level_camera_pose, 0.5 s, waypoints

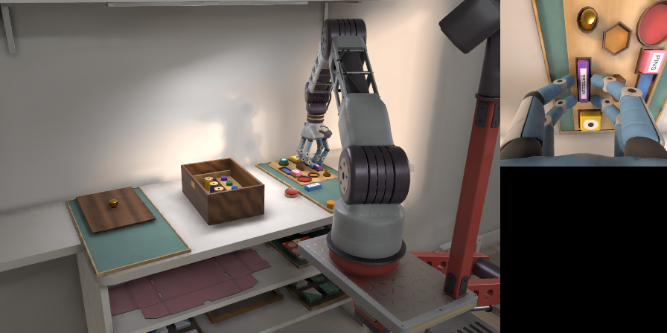R 228 569 1570, -1 100 -1, -87 -2 -49, 22, tips 19 -20 147, 18 19 147, -18 19 146, -18 -19 146. Base. Camera 601, 0 35 94, 100 0 0
R557642642499600499413498451022t500500500i500500500m500500500r500500500 B500500500

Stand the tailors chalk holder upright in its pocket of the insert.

R556634632499600499401499485032t500495499i500505500m500505500r500494500
